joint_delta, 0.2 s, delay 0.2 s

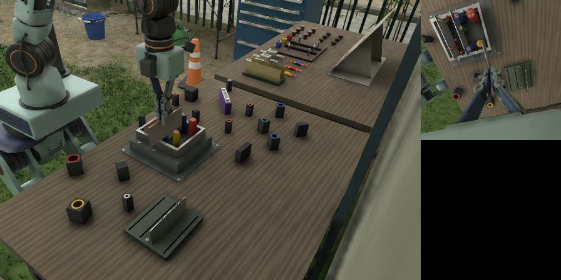R joints -29 17 -32 99 10 66 -92, 493 24 206, 1 0 -100, 100 -5 1, 1. Torso joints 336. Base. Camera 936 -522 660, -39 70 -60, 86 52 5

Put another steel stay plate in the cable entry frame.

R411478531534483482620499 B500500500
